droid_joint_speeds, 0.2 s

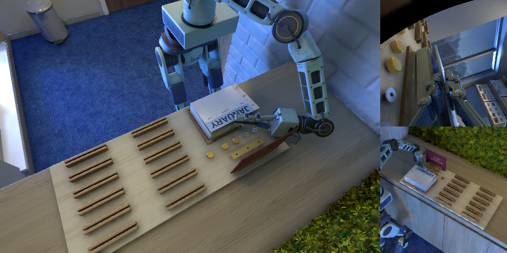R joints -22 88 -22 49 -36 113 52, 491 -98 89, -56 -83 0, -6 4 100, 8. Torso joints 389. Base. Camera 716 -445 687, -41 26 -87, 49 87 3

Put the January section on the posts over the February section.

[-0.01, -0.02, 0.00, 0.02, 0.00, -0.01, 0.01, 0.87, 0.000, 0.000, 0.000, 0.00]
